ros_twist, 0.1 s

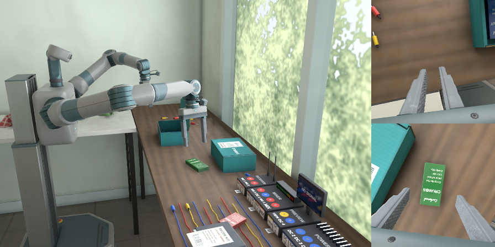R 713 -400 123, 4 -13 -99, -95 -31 0, 91. L 569 256 155, 13 0 -99, -5 -100 -1, 24. Base. Camera 388 -1771 655, 19 94 -30, 98 -20 -1

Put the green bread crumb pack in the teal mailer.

right_twist: {linear: {x: 0.016, y: -0.026, z: -0.208}, angular: {x: 0.00, y: 0.00, z: 0.00}}
right_gripper: {position: 0.089}
left_twist: {linear: {x: 0.000, y: 0.003, z: -0.001}, angular: {x: 0.00, y: 0.00, z: 0.00}}
left_gripper: {position: 0.024}
cmd_vel: {linear: {x: 0.000, y: 0.000}, angular: {z: 0.00}}
